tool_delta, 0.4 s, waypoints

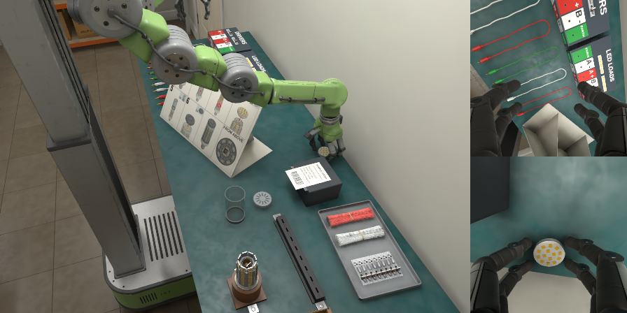R 299 856 850, 10 99 6, -52 0 85, 46, tips 18 -31 147, 18 31 147, -18 31 147, -18 -31 147. L -165 618 1379, 9 99 -4, 99 -10 -8, 80, tips 18 48 147, 18 -48 147, -18 -48 147, -18 48 147. Base. Camera 1656, -1 72 69, 100 1 0

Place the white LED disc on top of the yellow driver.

R500500504500500500485t500508500i500492500m500492500r500508500 L500500500500500500501t500500500i500499500m500499500r500501500 B500500500
